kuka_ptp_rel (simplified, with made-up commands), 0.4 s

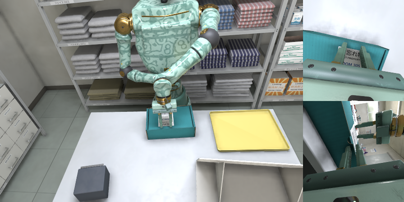R joints 9 13 -61 107 -53 -74 12, 434 -32 75, 100 1 -7, 7 0 100, 13. L joints 101 -5 -122 62 110 -67 90, 587 -27 90, 31 1 -95, 2 -100 0, 34. Torso joints 337. Base. Camera 1234 9 827, -74 -10 -66, -3 99 -11

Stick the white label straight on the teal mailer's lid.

R: PTP_REL {A1 0.00, A2 0.02, A3 0.03, A4 -0.15, A5 -0.09, A6 0.09, A7 0.15}
L: PTP_REL {A1 4.26, A2 2.12, A3 -2.13, A4 14.58, A5 -4.45, A6 1.59, A7 12.11}
